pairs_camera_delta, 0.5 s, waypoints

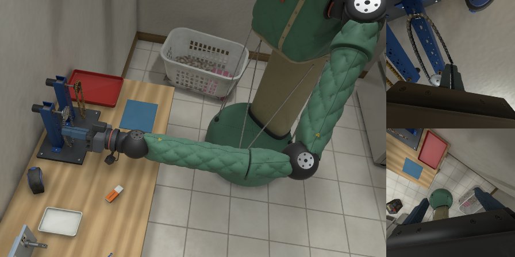R -266 -553 1114, -12 60 79, -62 -67 41, 110. L -374 7 1029, -98 -19 -4, -4 40 -92, 4. Camera 1032, 12 -60 -79

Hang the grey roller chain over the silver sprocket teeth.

R: position x=+0 y=+0 z=+0 rotation rx=+0.0 ry=-0.1 rz=+0.0 | L: position x=+0 y=-6 z=+13 rotation rx=+10.8 ry=+1.9 rz=+0.2 grip=-4
